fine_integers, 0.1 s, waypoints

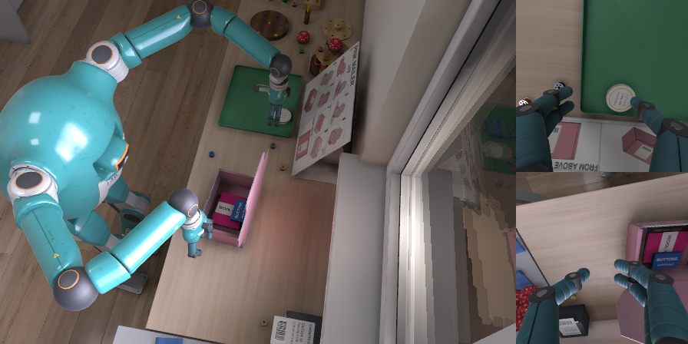R 487 -187 977, 13 0 -99, 3 100 1, 34, tips 0 -26 145, 12 25 147, -12 25 146. L 572 378 901, -1 0 -100, -11 99 0, 82, tips 0 50 145, 12 -49 146, -12 -49 146. Base. Camera 725 -656 2234, -10 50 -86, 97 24 3
48723,-18737,97693,500,30095,73,3448,0,-2634,14535,1152,2535,14671,-1151,2512,14642,57241,37812,90101,1753,-31302,64,8182,0,4998,14547,1151,-4927,14631,-1151,-4861,14642,0,0,0

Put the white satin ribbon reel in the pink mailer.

48669,-18689,97625,509,29973,119,3441,0,-2619,14553,1152,2590,14622,-1152,2549,14650,59216,43055,89301,2069,-31349,-38,8172,0,5021,14545,1151,-4891,14632,-1151,-4853,14638,13,-24,0
